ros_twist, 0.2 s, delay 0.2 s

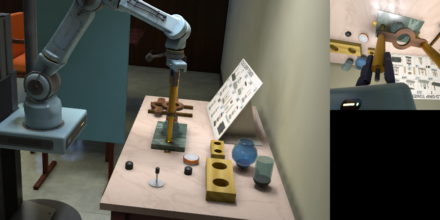R 577 -46 266, 0 0 -100, -42 91 0, 25. Camera 670 -1548 702, -7 94 -35, 99 10 7

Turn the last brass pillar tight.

twist: {linear: {x: 0.027, y: -0.003, z: 0.000}, angular: {x: -0.04, y: -0.02, z: -2.05}}
gripper: {position: 0.000}
